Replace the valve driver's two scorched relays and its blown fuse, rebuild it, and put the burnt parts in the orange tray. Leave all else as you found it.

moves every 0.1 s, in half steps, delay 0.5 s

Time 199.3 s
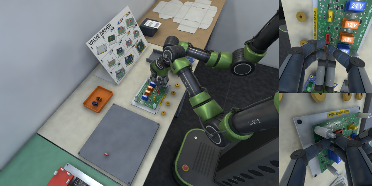C554 R521687400470576442465435432000t500501641i512506647m488507647e613639393 L517672389507600496412508546001t500510645i512493646m488492646e567637309

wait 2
R502490501 L484490487502498501500
R504468509 L465482476
R505444524t500498502 L428482464503498504500
R507428541t500500501i500495498m500494498 L399488459502500505500
R514426553505494503500t500502500i500494497m500494497 L373494457502500508500
R519430564513486505500i500495498 L360498456502500508500
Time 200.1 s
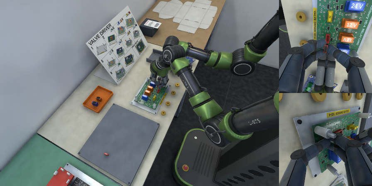C554 R521687400470576442465435432000t500501641i512506647m488507647e613639393 L517672389507600496412508546001t500510645i512493646m488492646e567637309

R534444574529468509500t500501500m500495497 L350500457503500506500
R554458580545452514500t500501500 L347502462503500506500
R569472585558434514500i500494497m500494497 L344502475t500490496i500510496m500509496
R578480585564424513500t500498502i500497499m500497499 L343506490
R583484585566416509500t500497502i500498499m500498499 L344508509500500500500
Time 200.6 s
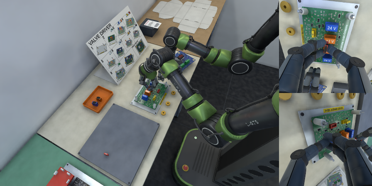C554 R522676406470577443466436431000t500500643i512504647m488504647e612638394 L500670383505600498411505546000t500510645i512493646m488492646e564637309

R585488586563412506500t500496502i500499499 L346512526497500496500
R584488588560410499500m500498499 L353512537
R582488587558410494500 L366514542496500495500
R573490575550418489500i500498499 L392510538497500496500
R560490561541432488500t500498501 L419506530
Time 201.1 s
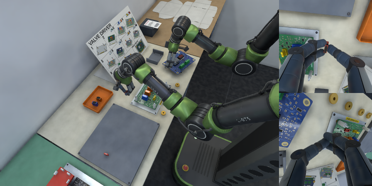C554 R533669423481590461502461408000t500499643i512505647m488505647e617639393 L470671377503600499411503546000t500510645i512494646m488493646e550633314

R540494539525456491500 L453502519
R523496520 L479500509500500500500
hold
Rt500497501 Lt500493498i500506498m500506497
hold
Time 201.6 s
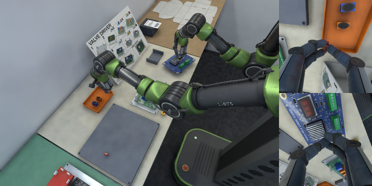C554 R549667440497600491556495417000t500499643i512505647m488505647e629640387 L443674384507600497411508546000t500511645i512494646m488493646e527616326

hold
Rt500498501
hold
hold
L505496498
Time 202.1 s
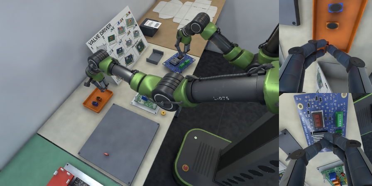C554 R553667444500600499567499426000t500499643i512505647m488505647e632640385 L438674386507600496411508546001t500511646i512494646m488493646e520609330

hold
hold
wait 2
L501500498
hold
L501508498
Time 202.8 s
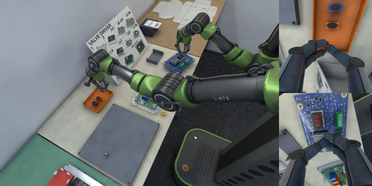C554 R553667444500600499567499426000t500498643i512505647m488505647e632640385 L438674386507600496411508546001t500511646i512494646m488493646e521609330

L501528498
Ri500499499 L503550499
L503562499
Rt500497501 L503560499
L502548497
L502534497
Rt500498501
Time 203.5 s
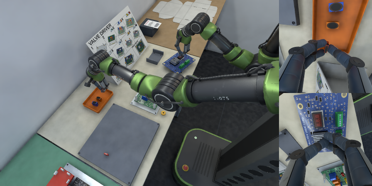C554 R553667444500600499567499426000t500498643i512505647m488505647e632640385 L438676386507600496411508546001t500511646i512494646m488493646e520609330

Rt500498501
hold
hold
Rt500497501m500499499 Lt500493497i500505497m500505498
Rt500481506i500515504m500515504 Lt500498499i500502499m500502499
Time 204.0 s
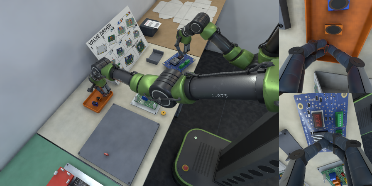C554 R553667444500600499567499426000t500498643i512505647m488505647e632640385 L438687386507600496411508546001t500511646i512494646m488493646e518606332

Rt500448508i500549506m500543506 Lt500501500i500499500m500499500
Rt500426500i500564501m500570498 Lt500502500i500498500m500498500
Rt500437493i500564492m500560494 Lt500503500i500497500m500497500
Rt500460488i500542488m500544488 Lt500504500i500496500m500496500
Rt500483492i500522491 Lt500506499i500492500m500493500
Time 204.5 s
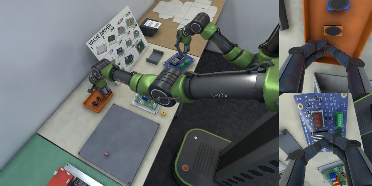C554 R553667444500600499567499426000t500498643i512505647m488505647e632640385 L438687386507600496411508546001t500511646i512494646m488492646e518605332

Rm500510495 Li500492500
Rt500498499 Lt500502499
Ri500501499
Ri500499499
hold
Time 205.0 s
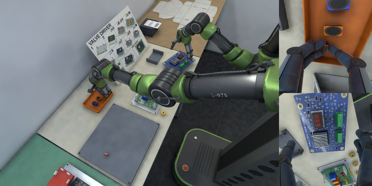C554 R553667444500600499567499426126t500422644i512575646m488573647e632640385 L438688386507600496411508546007t500514646i512491646m488489646e518605332

L503494499
L503476499
Ri500501500 L502452497
L503430486502494501500
L508418470501482503500
L514428434502458505500
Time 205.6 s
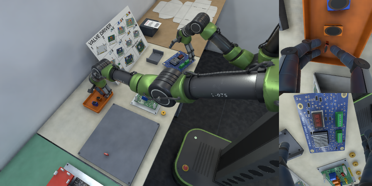C554 R553667444500600499567499426126t500416640i512582642m488583642e632640385 L438688386507600496411508546018t500518645i512483646m488484646e518605332

L519444401501436510500
L522464375501420510500
L524478362502412508500
L524488358502412505500
L524496355503412504500
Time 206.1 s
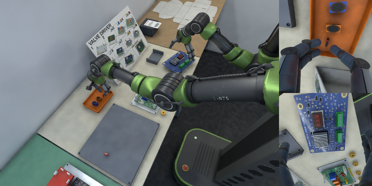C554 R553667444500600499567499426126t500416640i512583641m488583642e632640385 L438679385506600497410507543018t500518645i512483646m488483646e521610329

L524500355503416499500
L524504355504416497500
L524504355502418497500
L524506355502418497500
L524506355501418494500
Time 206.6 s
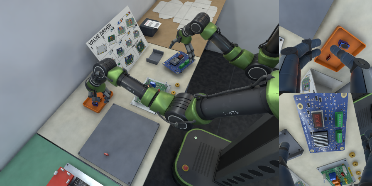C554 R553667444500600499567499426126t500416640i512583642m488583642e632640385 L442671363501600501400501495018t500518645i512483646m488483646e532624317

L524506355501418494500
L524506360501420494500
L523506364501422494500
L520504383501434494500
L517502404501446494500
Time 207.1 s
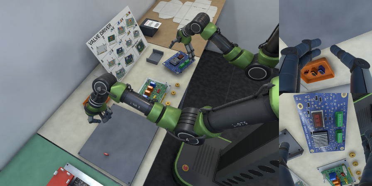C554 R553667444500600499567499426126t500416640i512583642m488583642e632640385 L447671335501600504418503443018t500518645i512483646m488483646e539630307

L511502440500466496500
L507500467
hold
hold
hold
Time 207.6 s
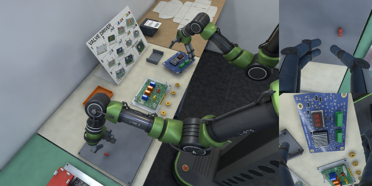C554 R553667444500600499567499426126t500416640i512583642m488583642e632640385 L451673308501600507459507409018t500518645i512483646m488483646e540632299

L502516501
L502532501
L503542502
L504540500
L503536499
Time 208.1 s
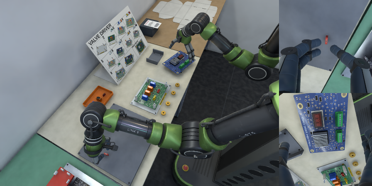C554 R553667444500600499567499426126t500416640i512583642m488583642e631640385 L453673300502600508473508404018t500518645i512483646m488483646e540632297

L503532499
L503522499
hold
hold
hold
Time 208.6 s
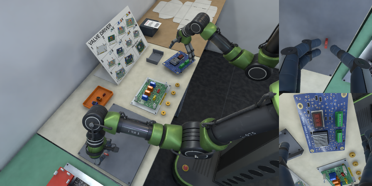C554 R553667444500600499567499426126t500416640i512583642m488583642e632640385 L453679301502600508473508404018t500518645i512483646m488483646e540632297

hold
Lt500496500i500504500m500504500
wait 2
Lt500496500i500504500m500504500
Lt500496500i500504500m500504500
Lt500496500i500504500m500504500
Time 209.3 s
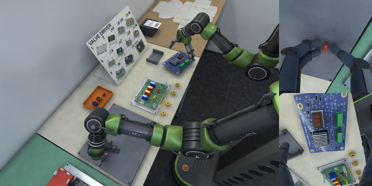C554 R553667444500600499567499426126t500416640i512583642m488583642e632640385 L453683301502600508473508404018t500518645i512483646m488484646e541632297

Lt500496500i500504500m500504500
Lt500496500i500504500m500504500
Lt500499500i500499500m500500501
Lt500496498i500503499m500503499
Lt500492496i500506497m500506497
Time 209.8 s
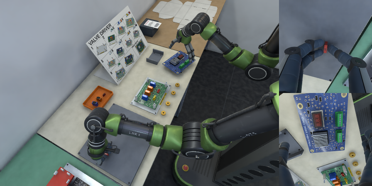C554 R553667444500600499567499426126t500416640i512583642m488583642e632640385 L453683301502600508473508404006t500512645i512489646m488489646e541632297

Lt500489494i500509496m500509495
L500494500t500490495i500509496
L500482500i500510496m500509496
L500472500t500492497i500508497m500507497
L503466499t500494498i500507498m500506498
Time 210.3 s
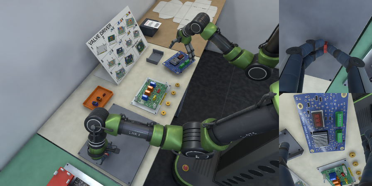C554 R553667444500600499567499426126t500416640i512583642m488583642e632640385 L453683301502600508473508404002t500510645i512490647m488491647e541632297

L503470499
hold
hold
hold
hold
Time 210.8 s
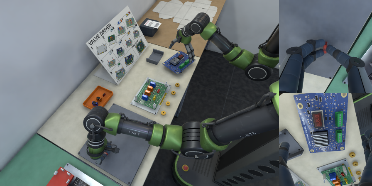C554 R553667444500600499567499426126t500416640i512583642m488583642e631640385 L453680301502600508473508404001t500509644i512491646m488492646e541632297

L502478501501526503500
L506460506502552505500
L525452533501574507500
L549458564499584506500
L574472597495582504500
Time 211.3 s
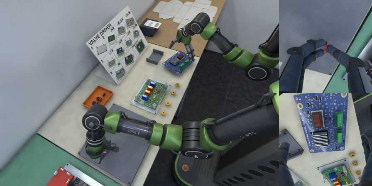C554 R553667444500600499567499426126t500416640i512583642m488583642e632640385 L453677301502600508473508404001t500510645i512491647m488492646e540632297

L589484616495576504500
L596494627495570502500t500492497i500507497
L599498631496568500500t500491496i500508496m500507497
L599500634497566498500t500490496i500509496m500508497
L600500632497566498500
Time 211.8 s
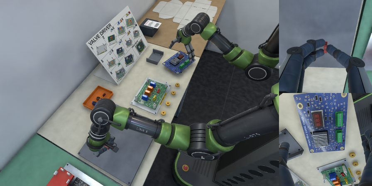C554 R553667444500600499567499426126t500416640i512583642m488583642e632640385 L457671306502600507439507421001t500510645i512491647m488492646e546634296

L600498632497566498500
L600498632497566496500
L599498634497566496500
L599500634498566495500
L599500634498566495500
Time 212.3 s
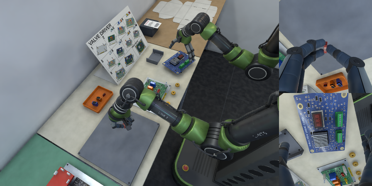C554 R553667444500600499567499426126t500416640i512583642m488583642e631640385 L475670332503600501409503459001t500509645i512491646m488492646e561638298

L599500634498566495500
L600500632498564492500
L597500630498564492500
L587506615498556492500
L573518596499546493500
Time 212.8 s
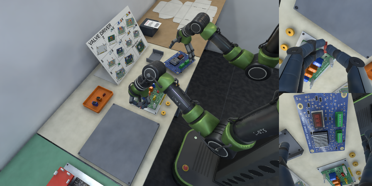C554 R553667444500600499567499426126t500416640i512583642m488583642e631640385 L494670358504600496400505503001t500509645i512491646m488492646e567639300

L547534563500530496500
L527550533502518497500
L511552513
L503546502t500494498i500506498m500506498
L501530498i500506497
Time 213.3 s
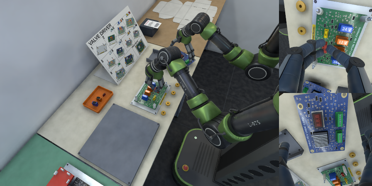C554 R553667444500600499567499426126t500416640i512583642m488583642e631640385 L512670383506599491411509544001t500509645i512491646m488492646e566638308

hold
Lt500493497
hold
hold
hold
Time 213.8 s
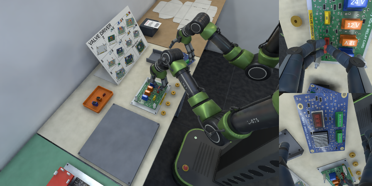C554 R553667444500600499567499426126t500416640i512583642m488583642e631640385 L517679389507599491416511553001t500510645i512491646m488492646e567637310

hold
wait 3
L499500497500498500500
hold
L499502497
L499502497
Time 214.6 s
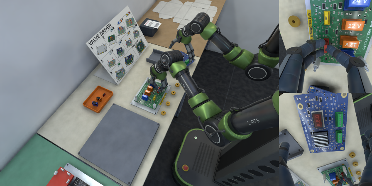C554 R553667444500600499567499426126t500416640i512583642m488583642e631640385 L517681389507599491416511553001t500510645i512491646m488492647e567637309

L501504498
L501504498
L501506498
L501506498
L501506498
L502506497
hold
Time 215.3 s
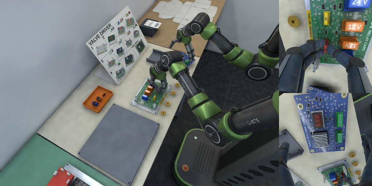C554 R553667444500600499567499426126t500416640i512583642m488583642e631640385 L517681389507599491416511552001t500510645i512491646m488492647e567637309

hold
hold
L501504498t500492496i500508497m500508496
L501510498t500486493i500512495m500512494
L501514498t500484492i500514494m500514493
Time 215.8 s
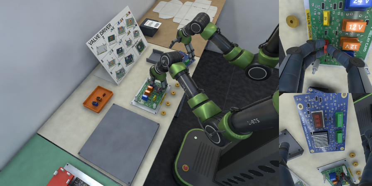C554 R553667444500600499567499426126t500416640i512583642m488583642e631640385 L517682389507599491416511552001t500510645i512491646m488492647e567637309

L501516498t500482491i500516493m500516492
L501518498t500480490i500518492m500517492
L501520498t500479488i500520490m500519490
L502520497t500479489
L502518497t500478488i500519491m500519491
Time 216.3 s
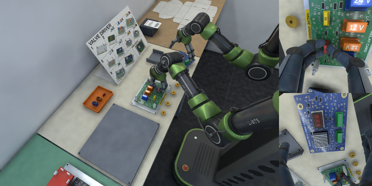C554 R553667444500600499567499426126t500416640i512583642m488583642e631640385 L517683389507599491416511552000t500509644i512491646m488492646e567637309

L502514497
L502508497
L502502497
L502496497
L502492497
